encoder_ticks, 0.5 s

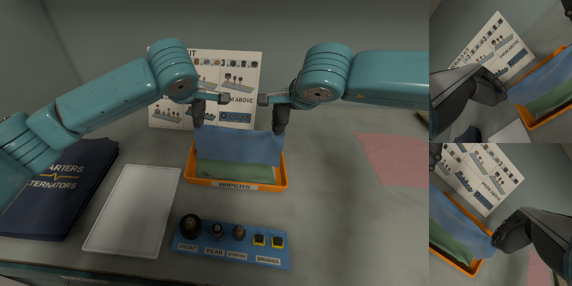R joints 110 30 -102 99 -117 70 -105, 577 -103 200, -1 0 -100, 100 3 -1, 0, tips 15 34 123, 22 46 124, 4 51 124. L joints 80 26 -64 101 42 -95 63, 570 103 200, 0 0 -100, -100 -3 0, 1, tips 15 -43 123, 21 -55 125, 5 -63 124. Torso joints 282. Base. Head 7 45. Camera 159 10 540, 71 9 -70, 12 -99 0
3301,2386,883,3179,720,2842,857,0,15,34,123,22,46,124,4,51,124,2963,2345,1322,3198,2527,964,2762,1,15,-43,123,21,-55,125,5,-63,124,282,0,0,2048,2127,2556

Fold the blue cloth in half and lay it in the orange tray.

3274,2338,894,3009,754,2771,721,0,16,40,122,20,41,122,4,52,124,2982,2296,1320,3057,2505,1012,2723,0,16,-48,121,21,-51,123,5,-63,124,282,0,0,2048,2128,2556
